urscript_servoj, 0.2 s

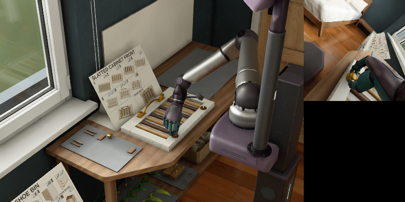R joints 63 77 53 103 -34 46 -98, 419 -42 57, 0 0 -100, -14 99 0, 22, tips 15 25 125, 25 62 126, 7 63 126, -10 40 66, -21 39 60. Torso joints 746. Base. Camera -480 1453 1382, 47 -69 -55, -83 -56 -1
servoj([1.0918, 1.3421, 0.9300, 1.7893, -0.5908, 0.7988, -1.7153])
rq_move(196)
set_thumb([0.015, 0.025, 0.125])
set_index([0.025, 0.062, 0.126])
set_middle([0.007, 0.063, 0.126])
set_ring([-0.010, 0.040, 0.066])
set_little([-0.021, 0.039, 0.060])
set_torso([0.746])
set_base([0.000, 0.000, 0.0000])

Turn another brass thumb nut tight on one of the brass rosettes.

servoj([1.1303, 1.3140, 0.9056, 1.8515, -0.5631, 0.6542, -1.6010])
rq_move(244)
set_thumb([0.016, 0.036, 0.123])
set_index([0.023, 0.058, 0.124])
set_middle([0.006, 0.058, 0.124])
set_ring([-0.010, 0.040, 0.064])
set_little([-0.021, 0.039, 0.058])
set_base([0.000, 0.000, -0.0001])
